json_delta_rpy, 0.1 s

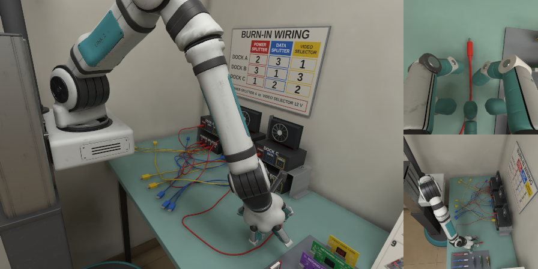R 420 -420 853, 56 8 -82, -58 -68 -46, 33, tips 0 -29 146, 16 -5 132, 16 22 108, -11 14 113, -25 -9 108. Base. Camera -43 -704 1305, 56 75 -36, 81 -58 6

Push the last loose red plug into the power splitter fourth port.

{"arm": {"grip": 0.17, "index": {"index_x": 1.1, "index_y": -0.4, "index_z": 2.1}, "ring": {"ring_x": 2.3, "ring_y": -1.8, "ring_z": -0.1}}}
